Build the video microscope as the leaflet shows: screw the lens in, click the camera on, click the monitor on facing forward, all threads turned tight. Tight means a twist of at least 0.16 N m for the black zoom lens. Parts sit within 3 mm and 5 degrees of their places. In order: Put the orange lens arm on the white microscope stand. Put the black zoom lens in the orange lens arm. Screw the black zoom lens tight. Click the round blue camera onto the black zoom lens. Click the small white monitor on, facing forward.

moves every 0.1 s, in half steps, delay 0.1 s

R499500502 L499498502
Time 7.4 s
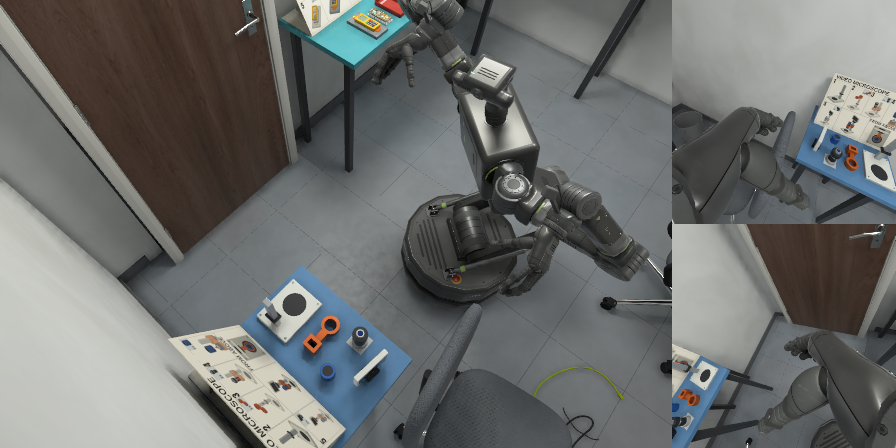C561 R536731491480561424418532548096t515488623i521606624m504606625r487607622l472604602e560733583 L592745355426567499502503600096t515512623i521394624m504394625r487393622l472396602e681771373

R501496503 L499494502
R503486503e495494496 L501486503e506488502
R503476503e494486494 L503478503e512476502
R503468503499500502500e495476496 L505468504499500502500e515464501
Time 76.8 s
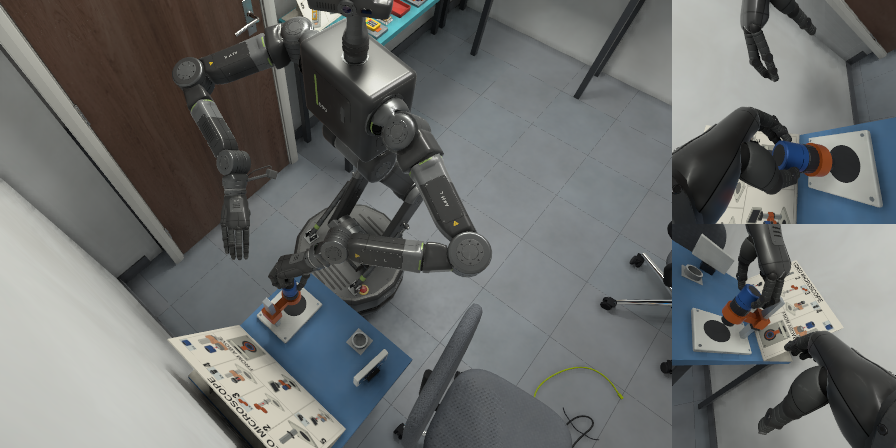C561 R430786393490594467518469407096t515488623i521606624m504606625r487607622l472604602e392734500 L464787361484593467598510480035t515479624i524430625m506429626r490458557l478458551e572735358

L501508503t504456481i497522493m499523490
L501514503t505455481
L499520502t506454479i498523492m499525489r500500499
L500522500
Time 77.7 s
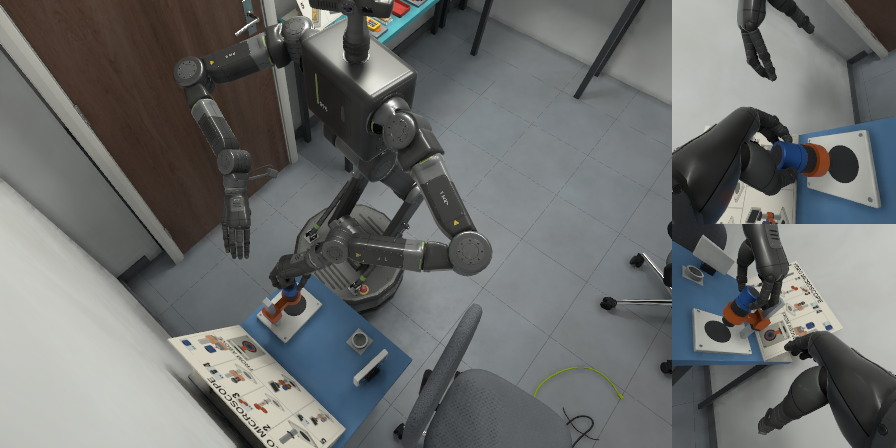C561 R430785394489594467518469407096t515488623i521606624m504606625r487607622l472604602e392734500 L465788361483592466597511480032t512478624i525432625m503429625r490457556l478458551e572735358

L499492497
L498488499
hold
hold
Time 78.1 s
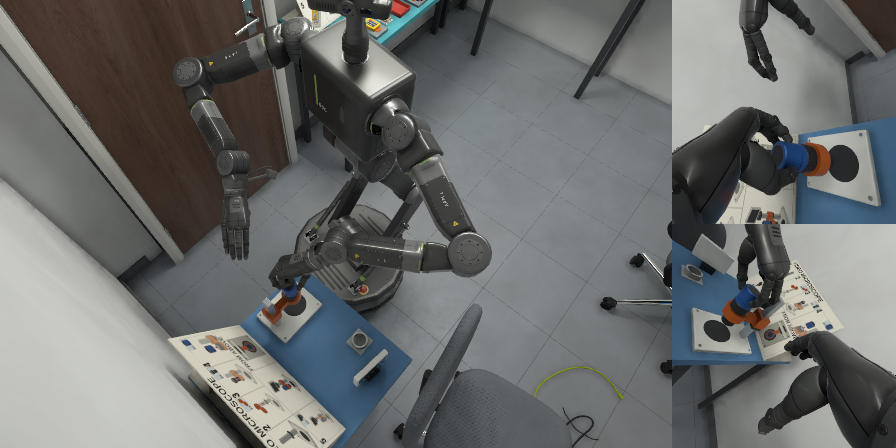C561 R430786393490594467518469407096t515488623i521606624m504606625r487607622l472604602e392734500 L464788361484593467598510480032t514478624i525432625m504429625r490457556l478458551e572735358

hold
L499498502t502475493i498511497m501513496
L501500503t499500500i500501500m500501500
L501500503t500501500i500499500m500499500
Lt500501500i500498500m500498500
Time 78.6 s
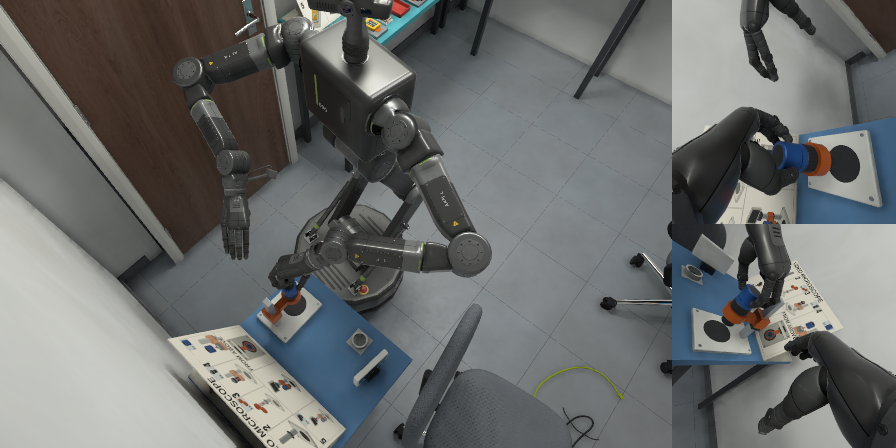C561 R430786393489594467518469407096t515488623i521606624m504606625r487607622l472604602e392734500 L464788361484593467598510480034t514479624i525431625m504428626r490457556l478458551e572735358

Lt500500499i500498500m500498500
Lt500501500i500498500m499498500
Lt500508499i499491500m500493499r500500503l500501503
Lt501509500i499487500m501491499r500501504
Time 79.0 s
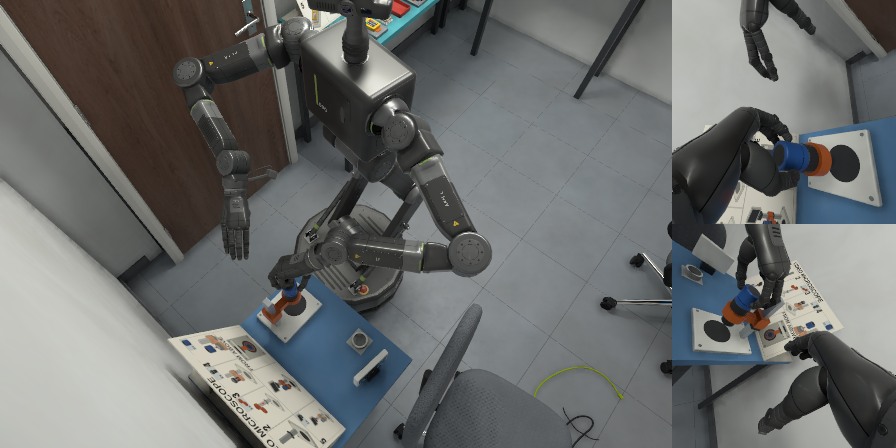C561 R430786393490594467518469407096t515488623i521606624m504606625r487607622l472604602e392734500 L464788360484593467598510480043t514483624i525426625m503424626r490457557l478459551e572735358

Lt501505500i499491500m502495500r500502507l501502506
L501496504i499498500m502499500l500501503
L502488507t500499500r500499503l500500503
L507474509t500499500r500500502l500500502
